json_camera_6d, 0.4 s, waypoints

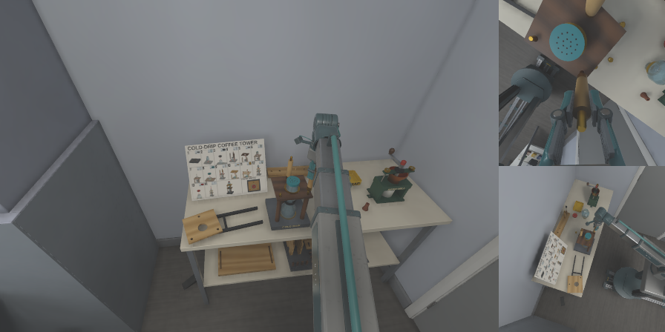R 258 32 902, 0 77 64, 69 -46 56, 21. Camera 921, 0 -77 -64
{"arm": {"position": [0.258, 0.032, 0.902], "rotation": [-0.724, -0.439, 0.532, 0.689, -0.463, 0.557], "gripper": 0.021}}

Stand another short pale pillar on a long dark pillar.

{"arm": {"position": [0.258, 0.035, 0.905], "rotation": [-0.725, -0.441, 0.530, 0.689, -0.462, 0.558], "gripper": 0.011}}
